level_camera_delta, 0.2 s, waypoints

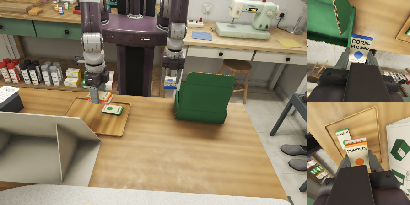R -184 533 692, 1 100 -1, -21 -1 -98, 54. L 112 518 822, 0 100 0, -100 0 4, 53. Base. Camera 1473, 4 62 78, 100 -7 0

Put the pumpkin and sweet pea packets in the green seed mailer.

R508493518501518500490 L500500500500500500491 B500500500
